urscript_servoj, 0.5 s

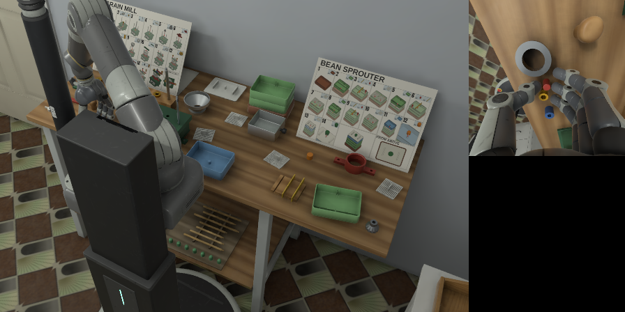R joints -62 52 -2 91 -15 46 63, 359 507 32, 3 -6 -100, 98 -20 4, 19, tips 0 -23 175, 30 19 178, 0 19 178, -30 19 178. Torso joints 817. Base. Camera -669 -621 1282, 63 33 -70, 48 -87 2
servoj([-1.0816, 0.9025, -0.0277, 1.5838, -0.2567, 0.8068, 1.0919])
rq_move(224)
set_thumb([0.000, -0.023, 0.175])
set_index([0.030, 0.019, 0.178])
set_middle([0.000, 0.019, 0.178])
set_ring([-0.030, 0.019, 0.178])
set_torso([0.817])
set_base([0.000, 0.000, 0.0000])

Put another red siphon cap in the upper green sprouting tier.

servoj([-1.0811, 0.8977, -0.0279, 1.5856, -0.2575, 0.8103, 1.0900])
rq_move(239)
set_thumb([0.000, -0.018, 0.175])
set_index([0.030, 0.016, 0.177])
set_middle([0.000, 0.016, 0.177])
set_ring([-0.030, 0.016, 0.178])
set_base([0.000, 0.000, -0.0002])
